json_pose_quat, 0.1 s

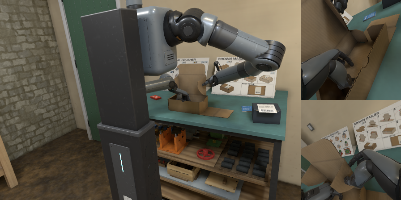R 551 -116 161, 2 87 -50, 100 -6 -5, 18, tips 17 22 124, 26 69 125, 6 44 75, -13 40 67. L 490 19 19, 0 0 -100, -84 54 0, 25, tips 16 -18 124, 26 -74 125, 6 -44 75, -13 -40 67. Base. Camera -665 -506 482, 79 53 -30, 53 -84 -10
{"right": {"position": [0.551, -0.116, 0.161], "rotation": [0.359, -0.638, -0.586, -0.347], "gripper": 0.018, "thumb": [0.017, 0.022, 0.124], "index": [0.026, 0.069, 0.125], "middle": [0.006, 0.044, 0.075], "ring": [-0.013, 0.040, 0.067]}, "left": {"position": [0.490, 0.019, 0.019], "rotation": [0.002, 0.479, -0.878, -0.001], "gripper": 0.025, "thumb": [0.016, -0.018, 0.124], "index": [0.026, -0.074, 0.125], "middle": [0.006, -0.044, 0.075], "ring": [-0.013, -0.040, 0.067]}, "base": [0.000, 0.000, 0.000]}

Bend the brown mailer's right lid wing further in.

{"right": {"position": [0.560, -0.107, 0.156], "rotation": [0.362, -0.641, -0.583, -0.344], "gripper": 0.011, "thumb": [0.017, 0.028, 0.124], "index": [0.026, 0.066, 0.125], "middle": [0.006, 0.044, 0.076]}, "left": {"position": [0.489, 0.020, -0.001], "rotation": [0.003, 0.480, -0.877, -0.005], "gripper": 0.028, "thumb": [0.019, -0.022, 0.123], "index": [0.027, -0.088, 0.126]}}
